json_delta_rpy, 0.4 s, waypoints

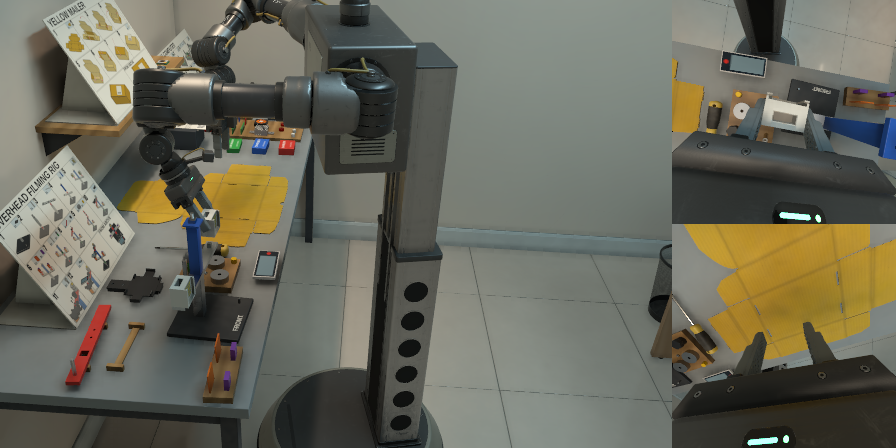R 340 -420 188, 0 0 -100, -36 -93 0, 53. L 380 25 208, -48 13 -87, 27 96 0, 50. Base. Camera 338 1418 1002, -16 -85 -50, -99 16 4

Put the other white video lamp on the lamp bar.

{"right": {"position": {"x": -0.2, "y": 0.3, "z": 0.4}}, "left": {"position": {"x": 0.0, "y": -0.1, "z": -1.3}, "rotation": {"roll": 0.0, "pitch": 0.0, "yaw": -0.2}, "grip": 0.36}, "base": {"forward": 0.8, "left": 0.0, "turn_left": 0.0}}
